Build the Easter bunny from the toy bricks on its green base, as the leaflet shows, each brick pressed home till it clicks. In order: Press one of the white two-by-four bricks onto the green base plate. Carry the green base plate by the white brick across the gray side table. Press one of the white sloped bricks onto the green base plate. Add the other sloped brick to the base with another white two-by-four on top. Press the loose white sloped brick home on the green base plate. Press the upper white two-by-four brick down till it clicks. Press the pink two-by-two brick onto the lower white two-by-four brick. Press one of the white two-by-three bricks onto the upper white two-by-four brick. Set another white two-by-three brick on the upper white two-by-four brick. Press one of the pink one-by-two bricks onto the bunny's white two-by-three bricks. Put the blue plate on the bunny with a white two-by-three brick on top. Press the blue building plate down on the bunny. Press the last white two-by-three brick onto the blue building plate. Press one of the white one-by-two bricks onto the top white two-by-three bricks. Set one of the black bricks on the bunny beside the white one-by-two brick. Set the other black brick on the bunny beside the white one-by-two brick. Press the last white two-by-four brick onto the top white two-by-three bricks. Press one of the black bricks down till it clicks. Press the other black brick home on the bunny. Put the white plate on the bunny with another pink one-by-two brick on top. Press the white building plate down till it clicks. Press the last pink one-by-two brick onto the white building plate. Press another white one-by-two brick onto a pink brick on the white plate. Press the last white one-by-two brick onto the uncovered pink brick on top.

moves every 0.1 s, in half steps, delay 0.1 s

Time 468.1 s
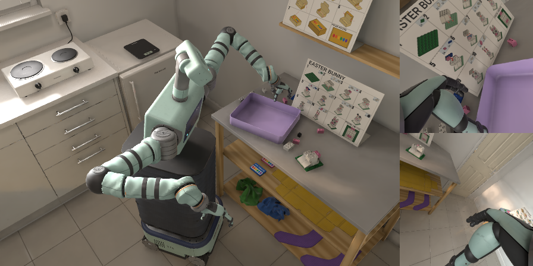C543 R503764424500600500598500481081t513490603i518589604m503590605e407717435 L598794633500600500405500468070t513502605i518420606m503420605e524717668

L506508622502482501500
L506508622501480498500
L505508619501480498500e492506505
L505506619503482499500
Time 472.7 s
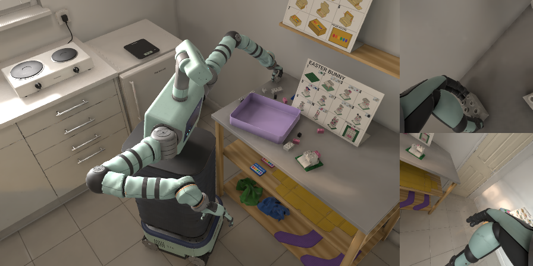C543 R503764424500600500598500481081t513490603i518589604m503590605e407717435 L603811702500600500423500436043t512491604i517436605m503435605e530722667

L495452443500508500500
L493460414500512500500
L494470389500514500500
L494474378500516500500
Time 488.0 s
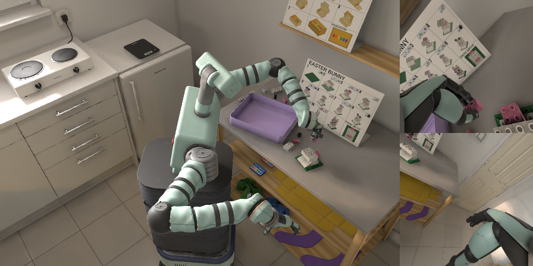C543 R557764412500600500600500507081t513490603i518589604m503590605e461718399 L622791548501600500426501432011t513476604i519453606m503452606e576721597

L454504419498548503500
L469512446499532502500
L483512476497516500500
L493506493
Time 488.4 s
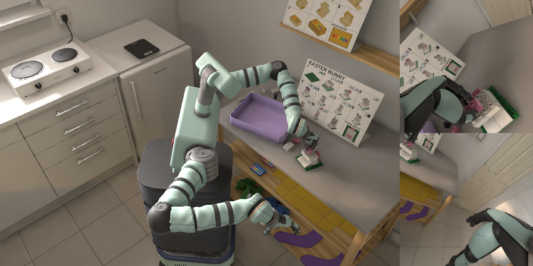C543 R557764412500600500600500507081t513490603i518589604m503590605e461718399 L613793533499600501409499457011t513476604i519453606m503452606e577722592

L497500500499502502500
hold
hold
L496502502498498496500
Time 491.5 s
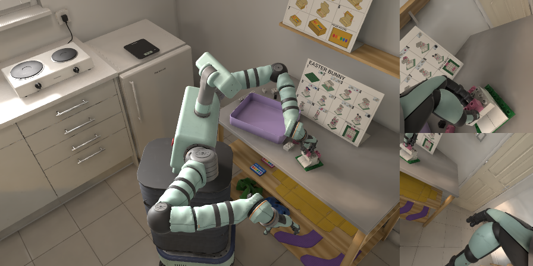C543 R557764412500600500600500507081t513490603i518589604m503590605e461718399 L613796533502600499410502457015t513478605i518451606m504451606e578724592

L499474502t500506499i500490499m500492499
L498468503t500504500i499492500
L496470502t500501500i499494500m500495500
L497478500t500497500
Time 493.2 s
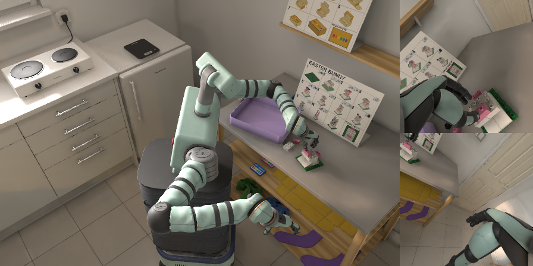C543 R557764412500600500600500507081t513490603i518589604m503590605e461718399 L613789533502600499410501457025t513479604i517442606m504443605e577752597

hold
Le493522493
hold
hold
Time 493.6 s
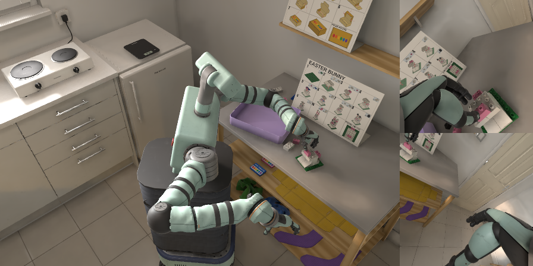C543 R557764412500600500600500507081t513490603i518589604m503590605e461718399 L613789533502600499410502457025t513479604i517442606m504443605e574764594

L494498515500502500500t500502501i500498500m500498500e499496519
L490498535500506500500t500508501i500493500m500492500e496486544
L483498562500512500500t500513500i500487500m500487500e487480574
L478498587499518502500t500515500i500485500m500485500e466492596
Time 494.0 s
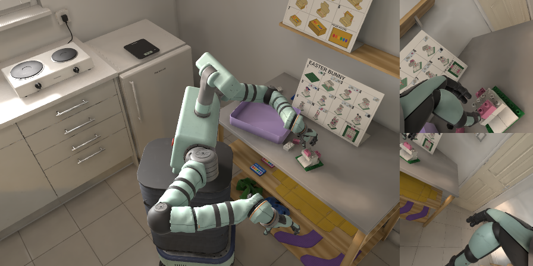C543 R558764412500600500600500507081t513490603i518589604m503590605e461718399 L612789538503600499408502460034t513484605i518438606m504438606e573763599

L473500604500520503500e448510605
L472500610500522503500e432514606
L472502612502522504500m500498500e419516602
L472502612503522502500e408510596
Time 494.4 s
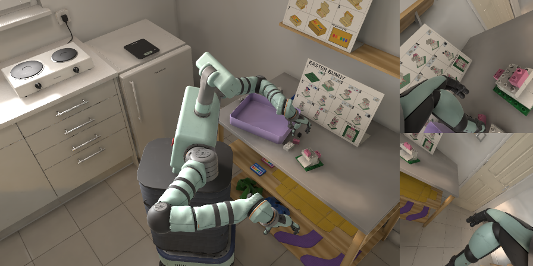C543 R557764412500600500600500507081t513490603i518589604m503590605e461718399 L607790561501600499403501476059t513496605i518425606m504425605e563763622

L472502612502522501500e399494595
L471502614502522501500e392476588
L471502614502522501500e386464579
L472502610500520500500e386454564
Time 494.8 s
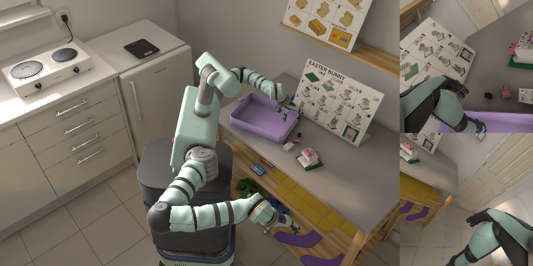C543 R557764412500600500600500507081t513490603i518589604m503590605e461718399 L602791587500600499400500493060t513497605i518425606m504425606e540761645

L473502604500520500500e397454545
L476500593500518500500e412468528
L483500566500514500500
L488500541502508501500
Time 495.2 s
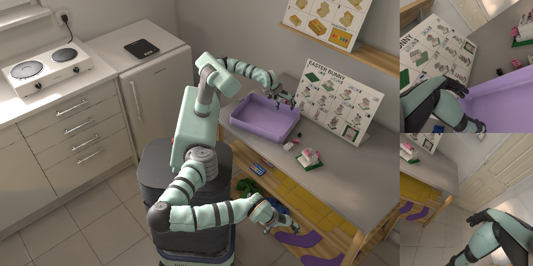C543 R557764412500600500600500507081t513490603i518589604m503590605e462718399 L597791608501600499400501508060t513497605i518425606m504425606e517752656

L493500520
hold
hold
L497496500
hold
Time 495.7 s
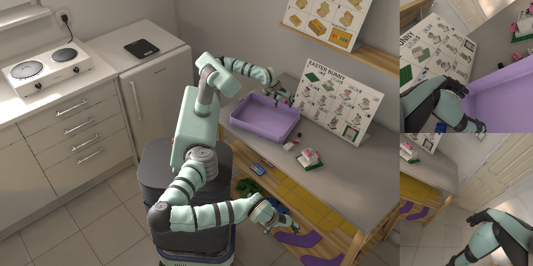C543 R558764412500600500600500507081t513490603i518589604m503590605e462718399 L596792612500600500401500510060t513497605i518425606m504425606e512752657

B497503497
B492507493
B486512488
B480518482
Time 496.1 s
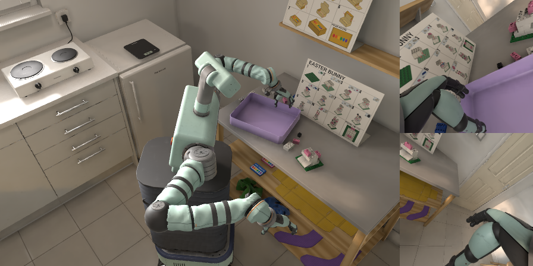C543 R554765412500600500600500506081t513490603i518589604m503590605e459718400 L596792612500600500401500511060t513497605i518425606m504425606e512752659

B474524477
B469528473
B465532469
B461536466
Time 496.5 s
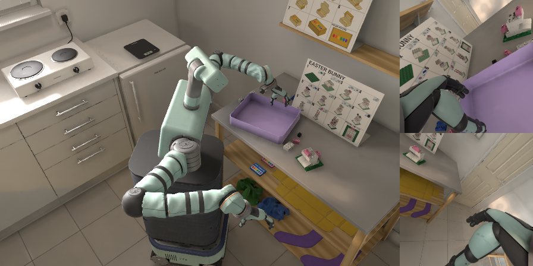C543 R534764420500600500600500498081t513490603i518589604m503590605e440718413 L591792615500600500402500519060t513497605i518425606m504425606e511752667

B458539462
B455542459
B452545458
B451546457
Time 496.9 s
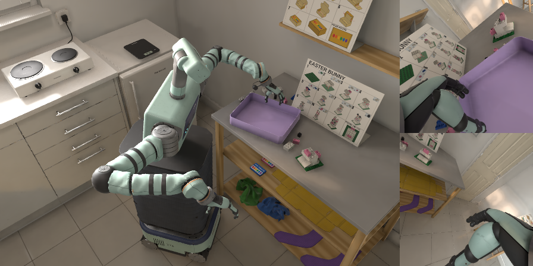C543 R504765433500600500599500486081t513490603i518589604m503590605e411718437 L584792621500600500405500531060t513497605i518425606m504425606e511752681

B450547455
B449547454
B450547455
B451546457
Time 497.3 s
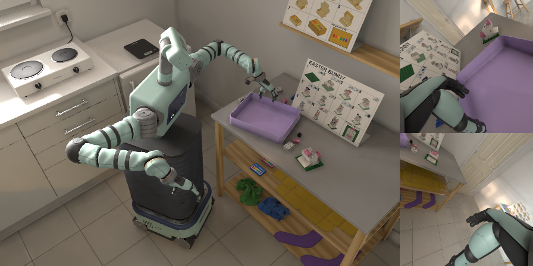C543 R471764454500600500596500472081t513490603i518589604m503590605e380718470 L576792629500600500410500544060t513497605i518425606m504425606e513752698

B453544458
B456542460
B458539463
B462535466
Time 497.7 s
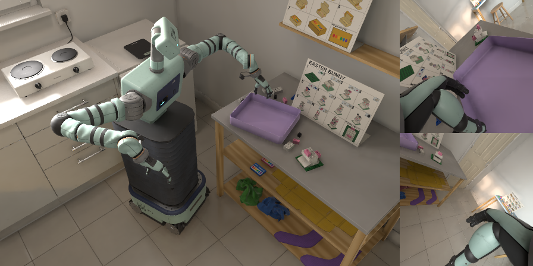C543 R444764478500600500592500460081t513490603i518589604m503590605e356718506 L571792637500600500416500555060t513497605i518425606m504425606e517752714

B466532469
B470527474
B475522478
B481517483
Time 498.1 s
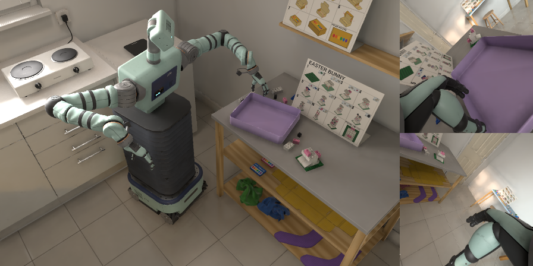C543 R427764496500600500588500452081t513490603i518589604m503590605e340718533 L567792643500600500422500562060t513497605i518425606m504425606e521752725

B487512488
B492507493
B497505497
B500511496
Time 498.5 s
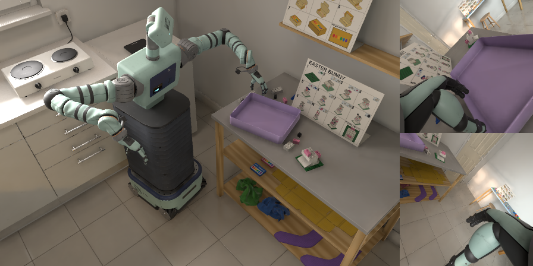C543 R421764502500600500586500449081t513490603i518589604m503590605e335718545 L567792645500600500424500565060t513497605i518425606m504425606e523752729

B501523490
B500535484
L506502514498500500500 B500546479
B501555476
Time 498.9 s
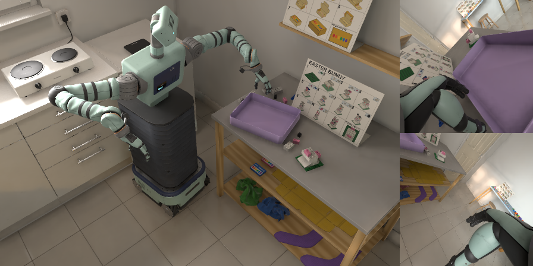C543 R423765510500600501584500446081t513490603i518589604m503590605e338718555 L574791647500600500426500567060t513497605i518425606m504425606e532752734

B501559474
B501559474
B501556475
B500550477
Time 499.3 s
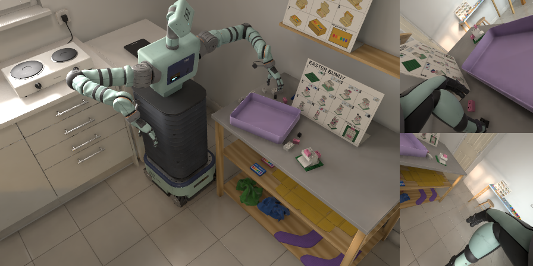C543 R431764530500600500580500439081t513490603i518589604m503590605e349718580 L592792655500600500432500573060t513497605i518425606m504425606e556752743

B500542481
B500531486
B500517492
L493494495
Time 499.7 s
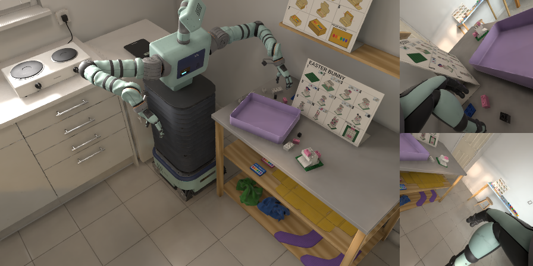C543 R436764543500600500576500435081t513490603i518589604m503590605e357718599 L604792659500600499436500577060t513497605i518425606m504425606e574752749

hold
hold
hold
hold
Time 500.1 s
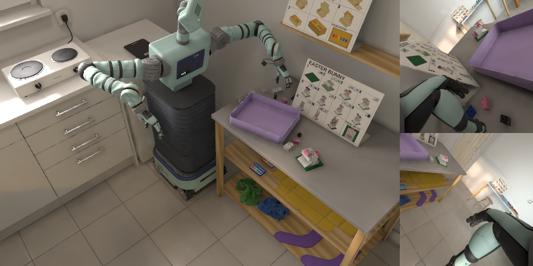C543 R435765542500600500576500435081t513490603i518589604m503590605e358718600 L603791657500600500436500577060t513497605i518425606m504425606e575752749

hold
hold
hold
L510500509t500501500i500498500m500499500
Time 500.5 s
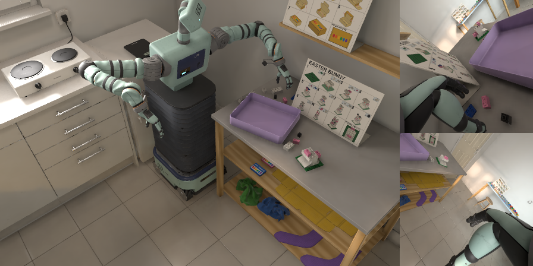C543 R436764542500600500576500435081t513490603i518589604m503590605e358718600 L603792658500600500436500577060t513497605i518425606m504425606e575752749

L526504520i500499500
L548510533500498500500m500499500
L568516544500496500500
L577520550500496498500
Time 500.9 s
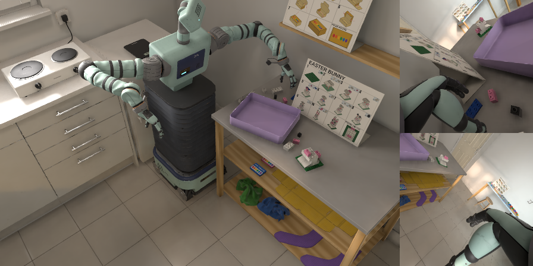C543 R435764542500600500576500435081t513490603i518589604m503590605e358718600 L612794663500600500435500576062t513498605i518424606m504424606e574753751

L581520550502496498500e496524499
L581518535503496495500
L578516516507498493500
L576512492510498488500
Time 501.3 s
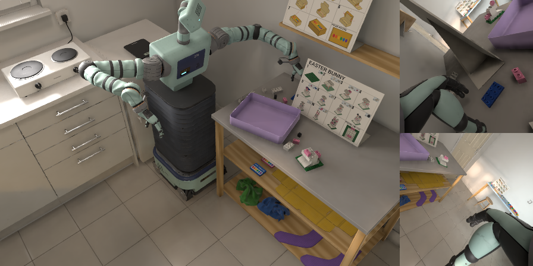C543 R435764543500600500576500435081t513490603i518589604m503590605e358718600 L630799671501600501433500575062t513498605i518424606m503424606e573758750

L572510472512498486500
L569510460514500484500
L568508457514500484500
L568508455514500484500
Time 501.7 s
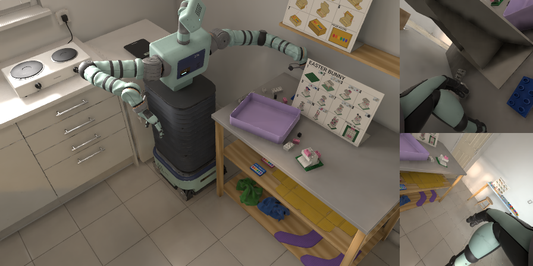C543 R436764542500600500576500435081t513490603i518589604m503590605e358718600 L647802665510599510433499574062t513498605i518424606m504424606e580761737

L566508455514500484500
L564506457512500484500
L559506462512500484500
L542502471508500487500
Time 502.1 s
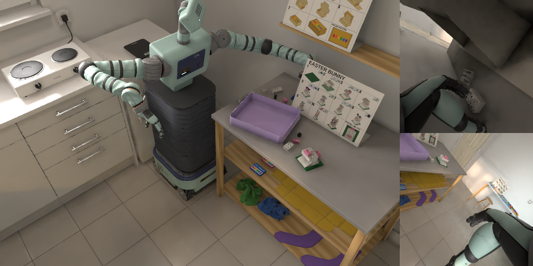C543 R436764542500600500576500435081t513490603i518589604m503590605e358718600 L662805655520596519433499574062t513498605i518424606m504424606e586765718

L525498482505500491500
L511498492503500493500
L502496498
hold
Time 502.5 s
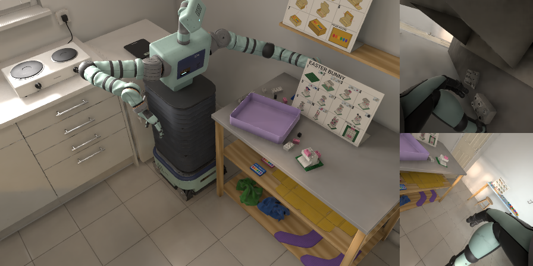C543 R435764542500600500576500435081t513490603i518589604m503590605e358718600 L667806652525594523433500574062t513498605i518424606m503424606e587766709

hold
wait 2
L496496501
hold
hold
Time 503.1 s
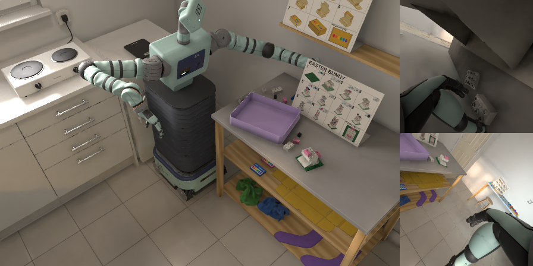C543 R435764542500600500576500435081t513490603i518589604m503590605e358718600 L667806652526594523433500574062t513498605i518424606m503424606e587766709

L499502504500498500500
L501510506
L501520506
L501528504500498500500
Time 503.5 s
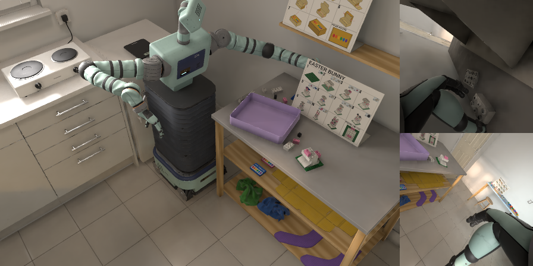C543 R435764542500600500576500435081t513490603i518589604m503590605e358718600 L667807652525594523432500574062t513498605i518424606m503424606e587766709

L500524502
L498516502
hold
L498500502
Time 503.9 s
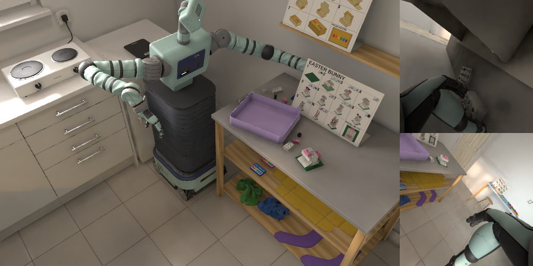C543 R436764542500600500576500435081t513490603i518589604m503590605e358718600 L667813653525594523432500573062t513498605i518424606m504424606e586768708

hold
hold
L498496500t500499500m500503500
L498496500500502500500t500497500i500502500m500505500
L498496500500500500500
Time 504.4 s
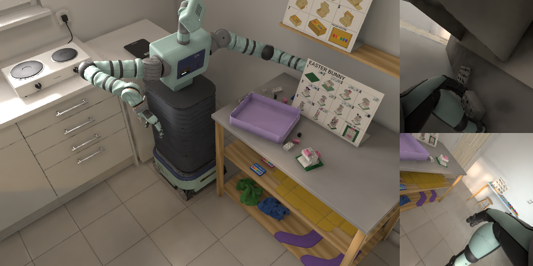C543 R435764542500600500576500435081t513490603i518589604m503590605e358718600 L667813653525594523432500573061t513497605i518424606m504425606e586768708

L498496502i500502500m500505500
Lt500497500i500503500m500505500
Lm500505500
Li500502500m500505500
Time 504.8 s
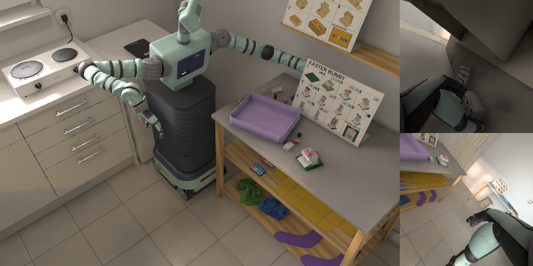C543 R435764542500600500576500435081t513490603i518589604m503590605e358718600 L667813653525594523432500573053t513494605i517427606m504432606e586768708

Lt500497500i500503500m500506500
Lm500506500
Lt499502500i500503500m500500499
Li500503499
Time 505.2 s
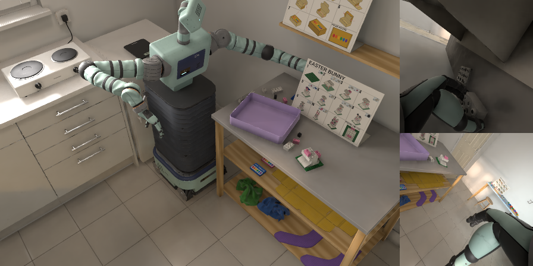C543 R435764542500600500576500435081t513490603i518589604m503590605e358718600 L667813653525594523432500573048t513493605i517430606m504436606e586768708

Li500504499
Lt500501500i500505500
Li500505500
Lt500502499i500505500
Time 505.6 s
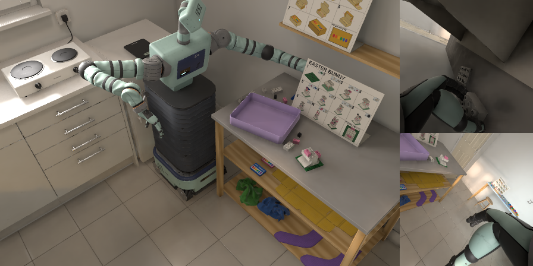C543 R435764542500600500576500435081t513490603i518589604m503590605e358718600 L667813653525594523432500573048t513495605i517435605m504435605e586768708

Li500505500
Li501500500
Lt500494500i500501499m500501500
Lt501490501i500504499m500502500
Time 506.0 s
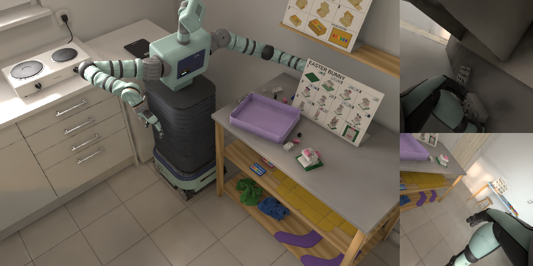C543 R435764542500600500576500435081t513490603i518589604m503590605e358718600 L667813653525594523432500573048t513497604i518438605m504435605e586768708

Lt501487500i500508499m500505500
L496488503
L493480505498500502500i500510498m500504499
L478474516495496505500i499510498
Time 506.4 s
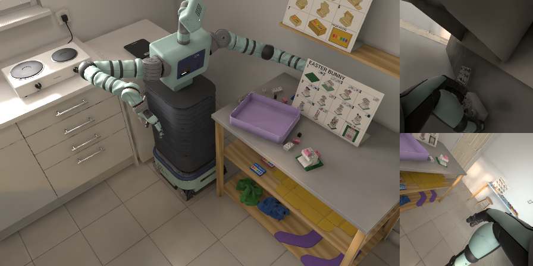C543 R435764542500600500576500435081t513490603i518589604m503590605e358718600 L667812653525594523432500573044t513494605i518438605m504437605e586768708

L462472530491492508500t500489499
L443478548486490512500i499509499
L427486561481486517500
L419490564479484520500
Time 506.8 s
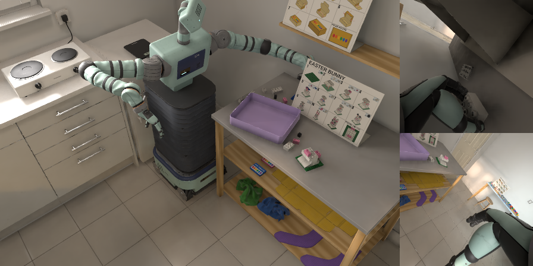C543 R435764542500600500576500435081t513490603i518589604m503590605e358718600 L657808661517597517427501568044t512494604i518439605m503438605e584767721

L418492566479484520500e459482598
L416496566486484512500
L416500566495482505500
L418504568510478498500
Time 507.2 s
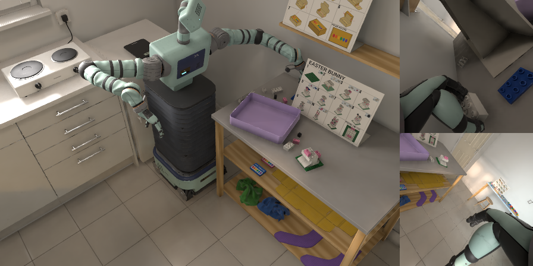C543 R435764543500600500576500435081t513490603i518589604m503590605e358718600 L639807675506600506419501559044t512494604i517439606m503438605e576762744

L420506568523476492500e462478553
L423508563526476488500
L432510558526478488500
L451514545523484492500
